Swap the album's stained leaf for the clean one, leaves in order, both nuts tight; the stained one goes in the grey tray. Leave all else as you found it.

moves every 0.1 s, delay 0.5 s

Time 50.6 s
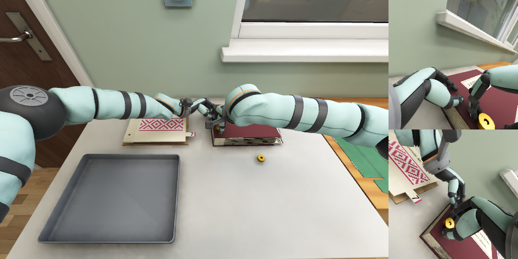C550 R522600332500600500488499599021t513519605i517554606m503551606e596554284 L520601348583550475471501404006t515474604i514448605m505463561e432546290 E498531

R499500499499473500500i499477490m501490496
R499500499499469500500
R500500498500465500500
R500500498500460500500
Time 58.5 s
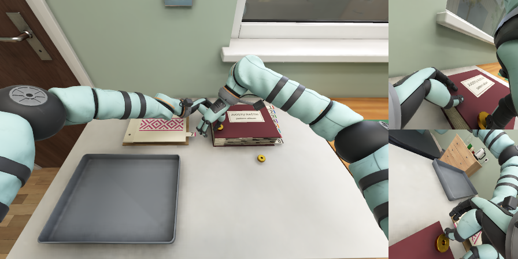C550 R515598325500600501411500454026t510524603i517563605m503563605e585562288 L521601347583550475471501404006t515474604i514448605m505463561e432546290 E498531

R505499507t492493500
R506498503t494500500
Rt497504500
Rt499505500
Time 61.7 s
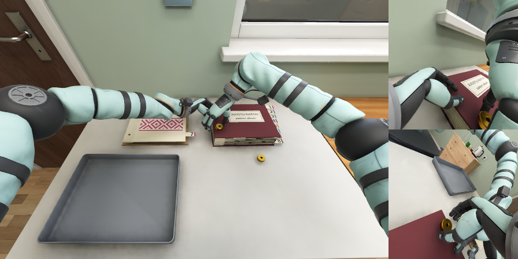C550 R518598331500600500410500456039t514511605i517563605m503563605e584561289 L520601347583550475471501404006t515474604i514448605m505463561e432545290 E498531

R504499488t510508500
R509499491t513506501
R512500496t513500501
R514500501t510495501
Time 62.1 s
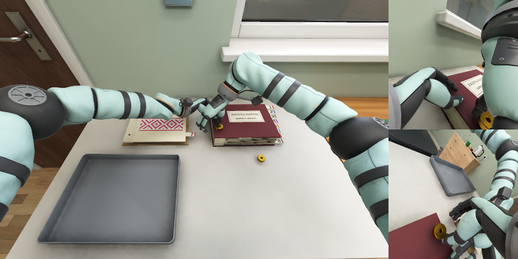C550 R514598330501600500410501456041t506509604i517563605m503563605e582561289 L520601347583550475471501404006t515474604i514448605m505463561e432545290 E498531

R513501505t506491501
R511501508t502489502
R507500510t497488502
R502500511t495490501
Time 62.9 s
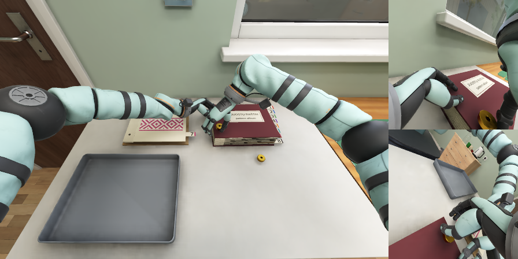C550 R519598327500600500410500456029t521521604i517563605m503563605e587561287 L520601347583550475471501404006t515474604i514448605m505463561e432546290 E498531

R489499495t497506499
R490499491t498509499
R494499489t502511499
R498498488t506511500
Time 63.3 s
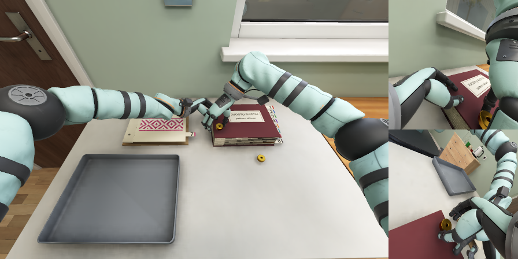C550 R518598331501600500410500456040t515510605i517563605m503563605e583561289 L520601347583550475471501404006t515474604i514448605m505463561e432545290 E498531

R504498489t508509500
R508499491t511506501
R512499495t511501501
R514500500t509496501
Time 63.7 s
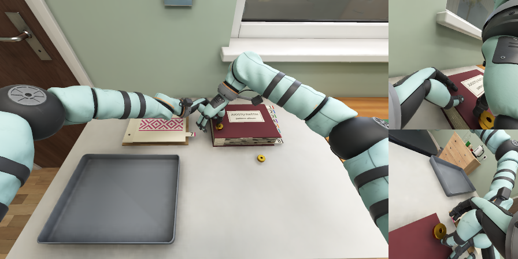C550 R514598330501600500410501456042t506508604i517563605m503563605e581561289 L520601347583550475471500404006t515474604i514448605m505463561e432545290 E498531

R513500504t506492501
R510500508t502490502
R506500510t498491501
R502500510t496494501
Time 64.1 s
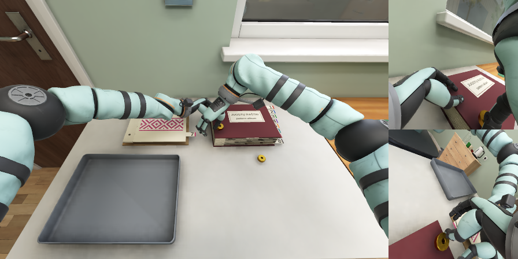C550 R514598326500600500410500455027t509523603i517563605m503563605e585561288 L521601347583550475471501404006t515474604i514448605m505463561e432545290 E498531

R503499507t494496500
R506499504t495498500
R505499501t496501500
R502499500t498502500
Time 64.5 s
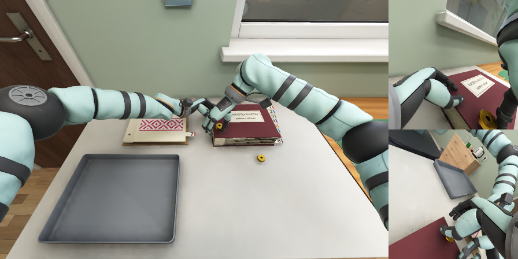C550 R519598327500600500410500456031t520520604i517563605m503563605e587561287 L520601347583550475471501404006t515474604i514448605m505463561e432546290 E498531

Rt499503500
hold
R499499499
R495499497
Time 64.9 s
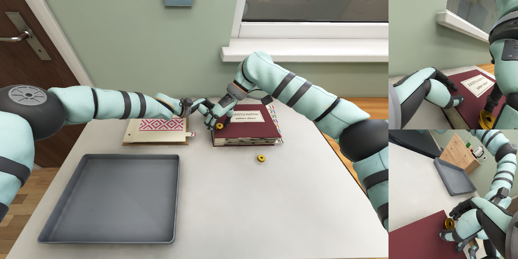C550 R521598331500600500410500456037t514513605i517563605m503563605e586561288 L520601347583550475471501404006t515474604i514448605m505463561e432545290 E498531

R492499497500500501500
R491499500
R490499503
R489499502
R488499498t501505499e491497503
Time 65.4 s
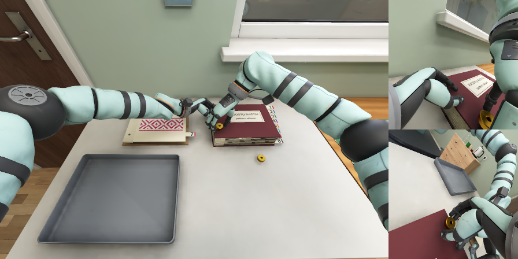C550 R522598331501600500410500456034t513516605i517563605m503563605e586561288 L520601347583550475471501404006t515474604i514448605m505463561e432545290 E498531

R489499494t503506499
R491498491t505507499
R496499489t506505500
R500500489t506502500
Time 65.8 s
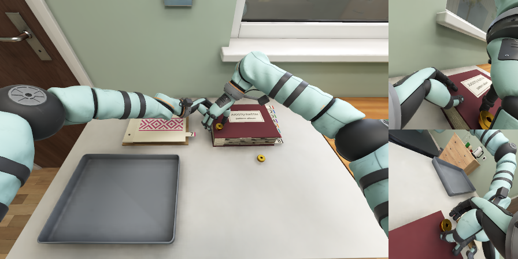C550 R518598331500600500410500456038t512512605i517563605m503563605e584561288 L520601347583550475471501404006t515474604i514448605m505463561e432545290 E498531

R505499490500500500500
R508500493t503497501
R510500497t501496501
R512499501t500495501
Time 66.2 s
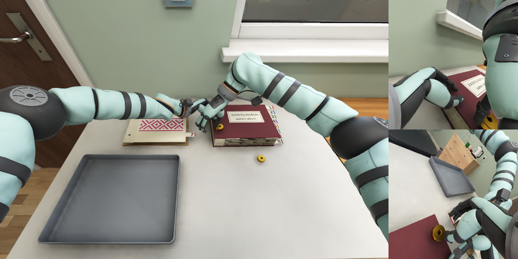C550 R513598329500600500410500456033t509517604i517563605m503563605e582561289 L521601347583550475471501404006t515474604i514448605m505463561e432546290 E498531

R511499505t498494501
R509500508t496494501
R505500510t495495501
R502499510t494497500
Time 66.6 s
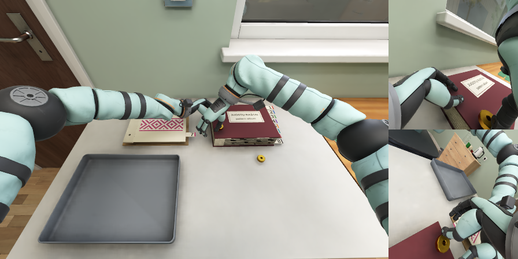C550 R514598326500600500410500456029t515521604i517563605m503563605e586561288 L520601347583550475471501404006t515474604i514448605m505463561e432546290 E498531

R503498508t494500500
R505498504t496501499
R505499501t500503499
hold
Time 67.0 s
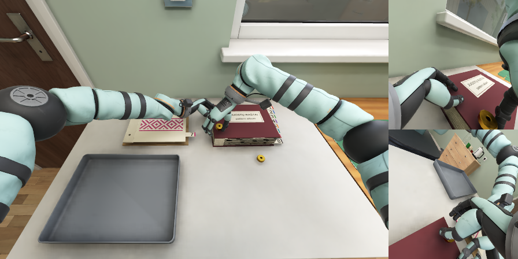C550 R519598327500600500410500456034t517516605i517563605m503563605e588561287 L520601348583550475471501404006t515474604i514448605m505463561e432546290 E498531

R500499500t502502500
hold
R499499500500503500500
R500499500500521500500
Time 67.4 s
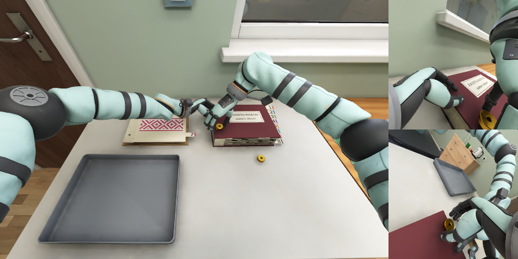C550 R521598330500600500410500456037t511513605i517563605m503563605e586560288 L520601347583550475471501404006t515474604i514448605m505463561e432546290 E498531

R500499500500540499500
R500499500501548500500
R500499500501546501500
R499498499500528502500
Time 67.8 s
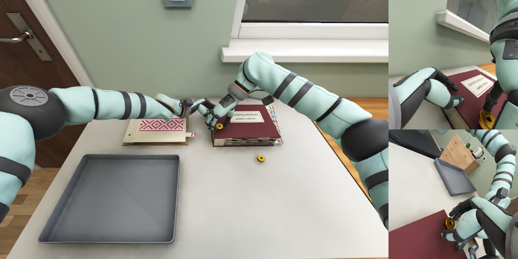C550 R521598331500600500410500456034t513516604i517563605m503563605e587560288 L520601347583550475471501404006t515474604i514448605m505463561e432546290 E498531

hold
R500499500500501500500
hold
hold
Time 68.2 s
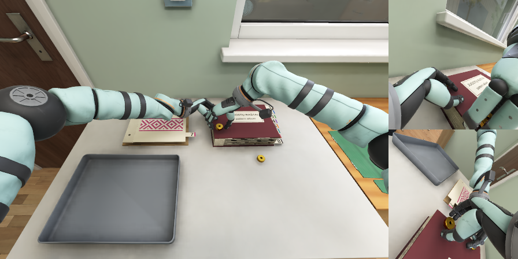C550 R521598331501600501402501522034t513516604i518563605m503563605e599559281 L520601347583550475471501404006t515474604i514448605m505463561e432546290 E498531

Rt500503500i500497500m500497500
R500500499t500505500i500495500m500495500
Ri500495500m500495500
R500499500499499499500t500505500i500495500m500495500
Rt500504500i500495500m500495500
R499499500500499500500t500504500i500495500m500495500
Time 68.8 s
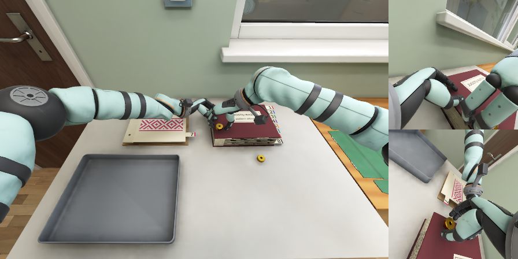C550 R521598331500600501404500530034t513516604i518563605m503563605e601558280 L520601347583550475471501404006t515474604i514448605m505463561e432546290 E498531

R499499499500497501500t500499500i500499500m500495500
R500499499500495500500m500495500
R500499500500491500500t500505499i500497499m500499499
R500499500500485500500t501511497i500493498m500499498
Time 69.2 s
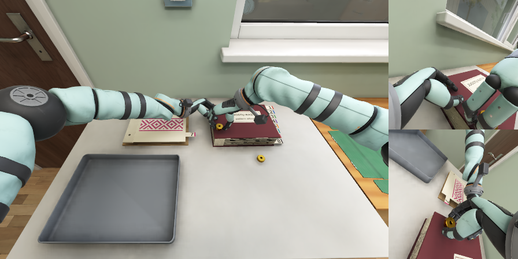C550 R521598331501600500404501529023t513521605i517557605m503557605e600558280 L520601347583550475471501404006t515474604i514448605m505463561e432546290 E498531

R500500499500477500500t500510498m500499499
R500499499500470500500t500510498m500497499
R499499499500464500500t501510498i500493498
R499499499500461500500t501512497i499492498m500496498
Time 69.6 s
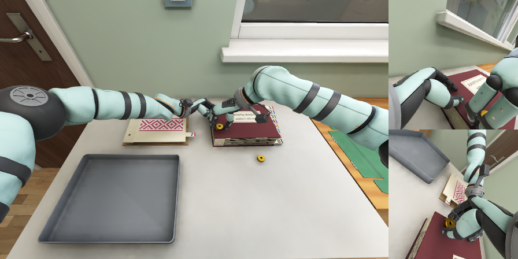C550 R521598331500600500403500523021t513520605i518555606m503553606e600559281 L520601347583550475471501404006t515474604i514448605m505463561e432546290 E498531

R500499500500465500500t501513496i499491497m501496498
R500499500500473499500t501514496
R499497499500485499500
R499496499500495499500
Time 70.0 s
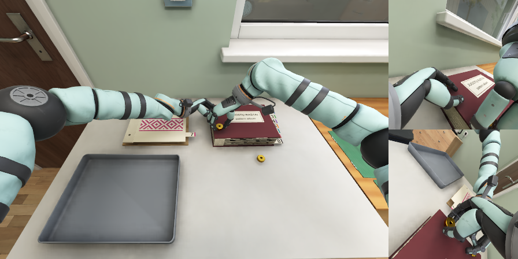C550 R521598331500600500401500484018t513523604i518554605m503553605e595561284 L520601348583550475471501404006t515474604i514448605m505463561e432546290 E498531

R500494499
R502491498500503500500
R510490491500516500500
R519491482500530499500
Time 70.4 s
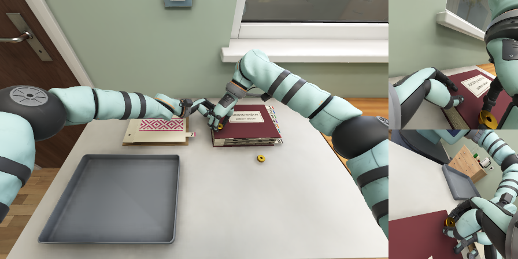C550 R522598331500600500420500440018t513523604i518554605m504553605e582560289 L520601347583550475471501404006t515474604i514448605m505463561e432546290 E498531

R524495475500535500500e557497470
R526499472500536501500
R526500471500536500500
R525501471500536500500
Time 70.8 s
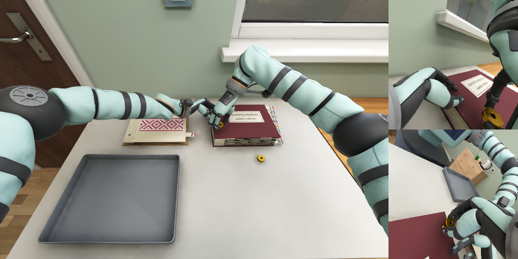C550 R522595330500600500418500443018t513523604i518554605m504553605e582558289 L521601347583550475471501404006t515474604i514448605m505463561e432546290 E498531

R521508475499535501500
R517518481499534500500
R509532489499532500500
R502540496500528501500
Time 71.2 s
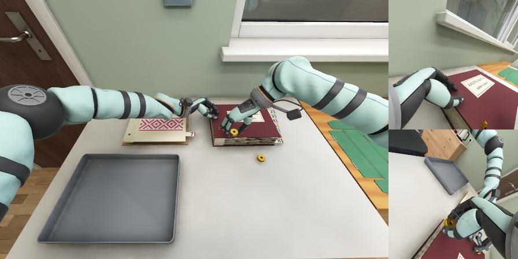C550 R533593319500600501400501492018t513523604i518554605m504553605e606557277 L520600347583550475471501404006t515474604i514448605m505463561e431545290 E498531

R500527499500517500500
R499508500
hold
hold
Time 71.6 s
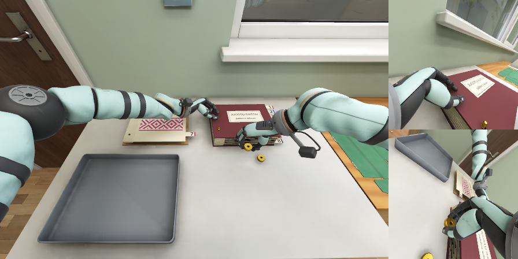C550 R542600310501600500410501544018t513523604i518554605m504553605e621551260 L520601347583550475471501404006t515474604i514448605m505463561e432546290 E498531

R499504500
R499509499501500500500t502514496
R500509499
R500505500
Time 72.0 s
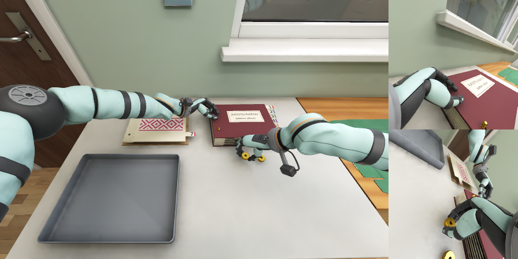C550 R542609309500600500422500562018t513523604i518554605m504553605e623555258 L520601347583550475471501404006t515474604i514448604m505463561e432545290 E498531

R500502500
hold
hold
Rt501510497i500493498m500497499 L500497498
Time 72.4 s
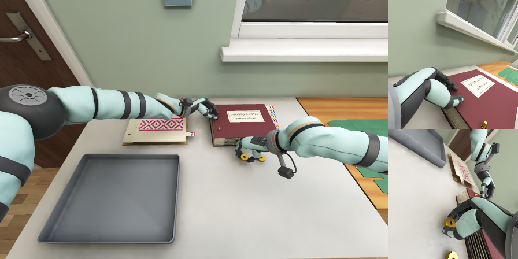C550 R542612309500600500421500562018t513523604i518554605m504553605e622556258 L520601347583550475471501404006t515474604i514448604m505463561e432545290 E498531

Rt500503500i500498500m500499500 L500490498t498506501i499492501
Rt500499500i500501500m500501500 L497486498t499519502i499481502m500500501
Ri500501500m500502500 L493486497500499500500t500526501i500474501
Rt500498500i500502500m500502500 L487493496500498501500t500522499i500479499
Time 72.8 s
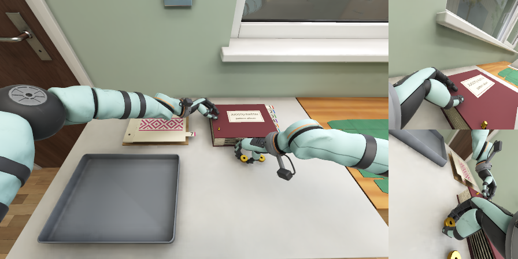C550 R542613309500600501421500562018t513523604i518554605m504553605e622557258 L520601347583550475471501404006t515474604i514448604m505463561e432545290 E498531

R499498499t500498500i500502500m500503500 L480500495500496502500i500488499m500500501
R499489499t500494500i500506500m500506500 L474505495501495502500t500506499
R499479499i500506500m500506500 L473508495501496501500
R499469499m500505500 L483506495500498501500
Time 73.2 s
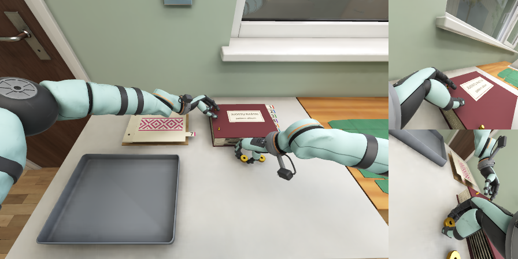C550 R542613309500600500421500562020t513522605i518555605m504554605e622557257 L520596347583550475471500404022t513484606i512436606m505463561e431542289 E498531

R501463501500502500500t500499500 L494502497
R510467507500513500500
R519475512499525500500
R526482517500534500500
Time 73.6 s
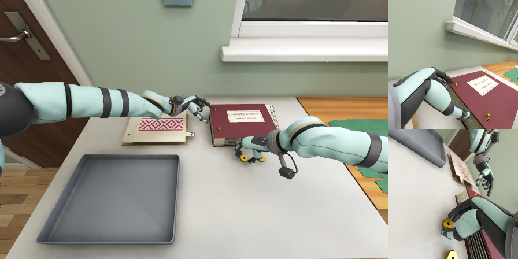C550 R542610309500600501421500562028t513518605i518559605m504559605e623556257 L510597345583553481477500403047t513501604i512419606m505463562e421542287 E498531

R530486521500539500500
R532488523500541500500
R530489521501539500500
R518493513501524499500
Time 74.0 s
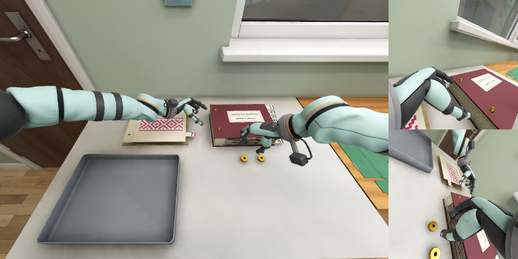C550 R545596311500600500431500572034t513516605i518562605m504562605e624548256 L508599345582554482478500402048t513502605i512419606m505463562e418543286 E498531

R505497504501508499500
hold
hold
hold
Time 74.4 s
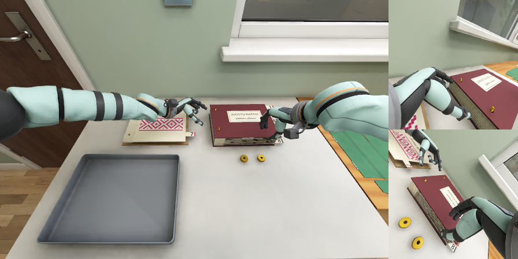C550 R559591321499600500483500599034t513516605i518562605m504562605e624543254 L508599345582554481478500402048t513502605i512419606m505463562e418543286 E498531

hold
R499499498
hold
hold
R499499499
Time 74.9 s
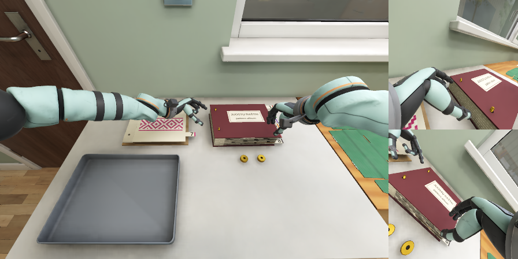C550 R562590323500600501497499600034t513516605i518562605m504562605e623542255 L508599345582554481478500402048t513502605i512419606m505463562e418543286 E498531

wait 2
Rt500499500i500502500
Rt500493501i499508501m500493497
Rt499484501i497517501m500481483
Rt500477499i496522499m501475467
Rt500479498i496519497m502482462
Rm501493475
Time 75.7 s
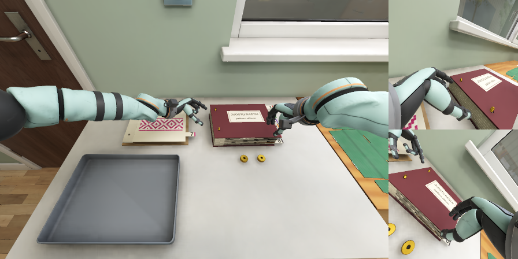C550 R561590323500600501497499600034t513516605i518562605m504562605e623542255 L508599345582554481478500402048t513502605i512419606m505463562e418543286 E498531

hold
Rm500500496
hold
hold
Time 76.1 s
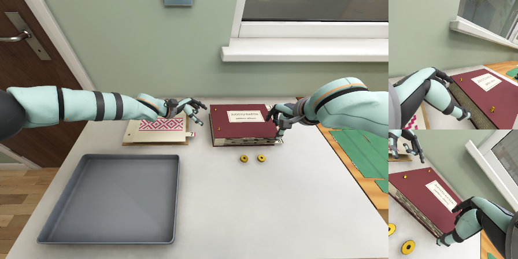C550 R561590323500600501497499600049t513499605i515582606m504540582e623542255 L508599345582554481478500402048t513502605i512419606m505463562e418543286 E498531

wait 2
R506498502498509502500t500509501i500490501 L501504500500496503500
R514498506497518503500t500514501i500485501 L503510501501493506500
R516498507497521503500t500515501i500484501 L505512502501492506500
R516498507497521504500t500512500i500486500 L505513502501492506500
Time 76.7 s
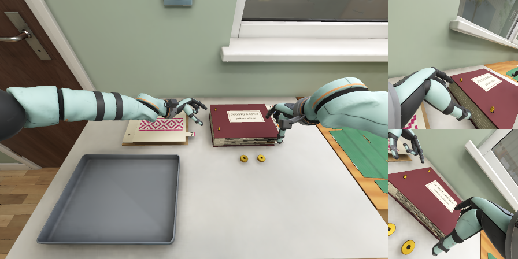C550 R561590323500600501497499600061t513489603i513589604m505537562e623542255 L508599345582554481478500402048t513502605i512419606m505463562e418543286 E498531

R516498507498521504500t500513500i500486500 L504512501501492507500
R516498506498521503500t500514500i500487500 L504511501501492507500
R516498506497520503500t500512500i500488500 L504511502501491507500e511512502
R516498506497520503500t500509500i500489500 L505511502501492507500
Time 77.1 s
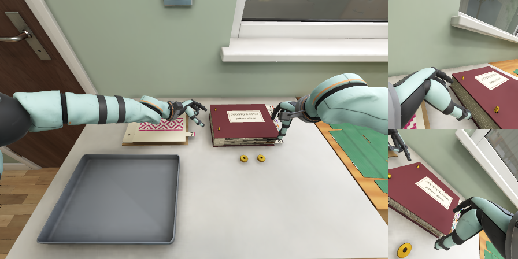C550 R565590325497600498515503599045t513499604i513578605m505537562e623542256 L509602346580558487485499401048t513502605i512419606m505463562e417546286 E498531

R516499506497521503500t500509500i500496500 L507506501501495504500
R516499507497521504500t500505500i500496500 L509501499
R516498507498521504500t500504500 L510499499500500500500
R515498506498521503500t500500499i500499500 L510498499
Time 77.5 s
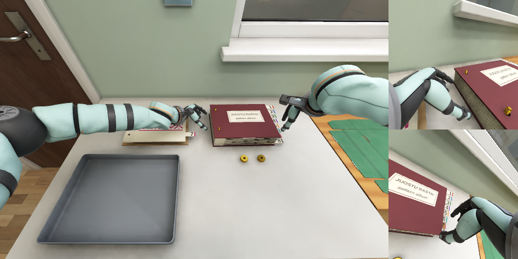C550 R573590328489599496545509589022t513514605i513562605m505537562e622542257 L511609348574567498497499400048t513502605i512419606m505463562e419554287 E498531

R515498506497520503500t500505499i500495499m500500499 L510498498
R515500505497520503500t500501500i500499500m501500500 L511498498t502498500
R512502505496520504500t500506499i500495499m500500499 L512498499m500500499
R508505505495520505500t500510497i501491497m500500497 L511498499500500499500
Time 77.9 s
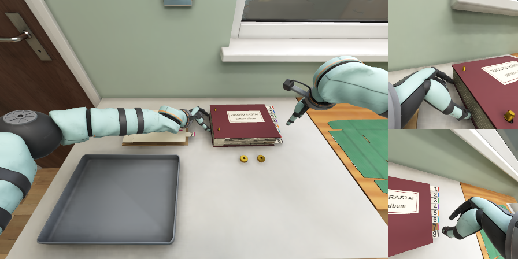C550 R580590331481598495570517569010t513523605i513554605m505537562e621541259 L514612349571570502504500400048t513502605i512419606m505463562e423557287 E498531

R505509504495520505500t500501500i499500500m499500500 L504496499500500495500t502498501i501501500
R502511503495519506500t499497501i499504501m500500501 L497493498501500490500m500500499
R500512502495516505500 L494492498501500488500
R498512501495513504500t500497501m500500501 L494493498500500489500
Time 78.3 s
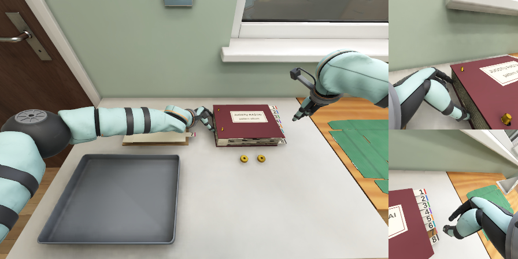C550 R587591335475597498587524542006t513526604i513551605m506537562e619541262 L519612349571571502503500400048t511502604i512419606m505463562e427558288 E498531

R498513500497508502500 Lt500501500i500499500m500500501
R498514499 L498498499500500498500
R498514499
R497512499 L499498499
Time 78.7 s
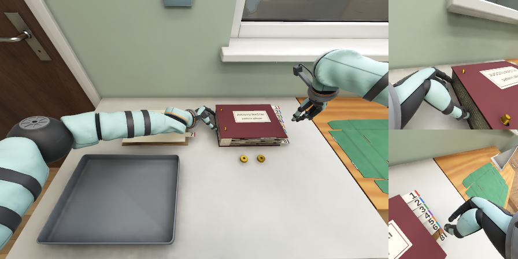C550 R589595337465594498593535513003t513528604i513550605m505537562e616542266 L520610349577563502503500400046t512501605i513420606m505463561e426561287 E498531

R498506499
hold
hold
hold
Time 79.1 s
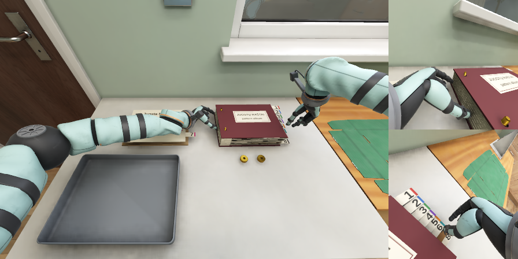C550 R588602337463593498593537502005t513526604i513552605m505537562e614545269 L519609349582557502503500400047t513501605i513419606m505463562e423566286 E498531

hold
hold
R499497499
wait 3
R499503498501500499500
R499509498501500497500 L499498499501501500500
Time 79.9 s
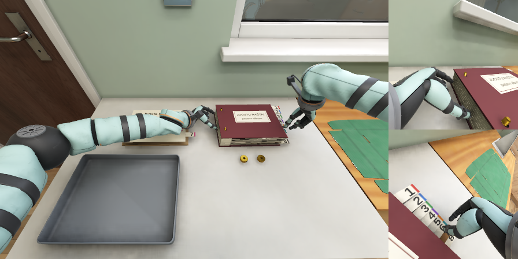C550 R588605337463593498593537502006t513526604i513552605m505537562e613546269 L519609349582557502503500400048t513501605i513419606m505463562e423566286 E498531

R499509499501501497500
R498508499
R498507499500500499500
R499506499500500498500
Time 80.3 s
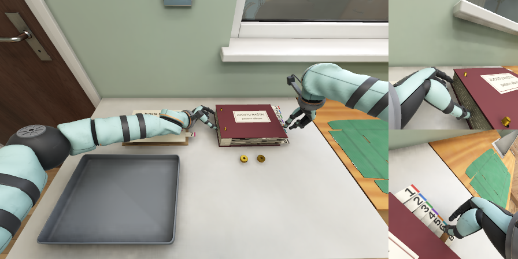C550 R587605337463593498593537502006t513526604i513552605m505537562e613546269 L519609349582557502503500400048t513501605i513419606m505463562e423566286 E498531

R498508499500500498500
R497510500500500497500
R497509500499500494500
R496507499499500491500t500501500
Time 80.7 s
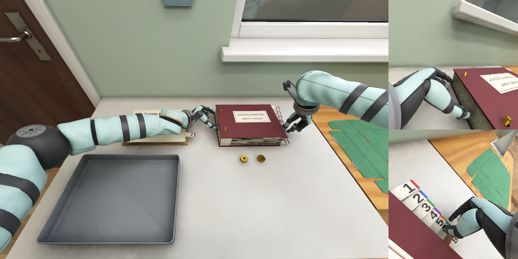C550 R587610337466594500594534502006t513526604i513552605m505537562e613548270 L519609349582557502502500400048t513501605i513419606m505463562e423566286 E498531

R497506499500500493500t500502500
R498507499
hold
hold
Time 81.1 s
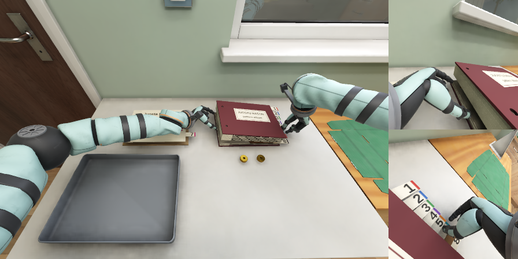C550 R587612338469595500595531502007t513525604i513552605m505537562e612550271 L519609349582557502502500400048t513501605i513419606m505463562e423566287 E498531

hold
Rt501502500
hold
hold
Rt501502501
